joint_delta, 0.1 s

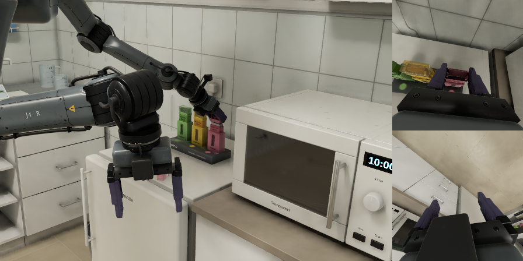R joints -22 -5 24 130 37 -108 40, 252 -389 253, 10 7 -99, -98 16 -9, 94. L joints 27 41 -55 75 5 -51 -99, 614 400 170, 64 37 -67, 50 -86 0, 50. Torso joints 710. Base. Camera 169 -1051 615, 23 92 -31, 97 -24 2

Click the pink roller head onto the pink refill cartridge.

L502493494488508504500489 B500500500
